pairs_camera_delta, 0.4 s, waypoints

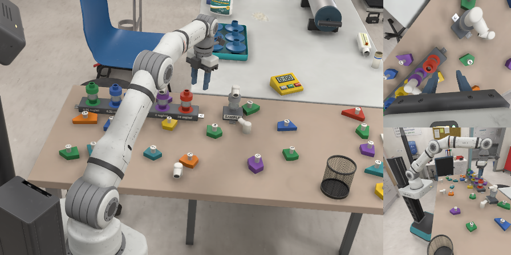R 30 -159 1847, -8 83 56, 75 42 -52, 44. Base. Camera 1109, 5 -81 -58

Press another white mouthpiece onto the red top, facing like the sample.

position x=+96 y=+23 z=-19 rotation rx=-2.9 ry=+30.9 rz=+24.0 | base forward=+0 left=+0 turn_left=+0.0
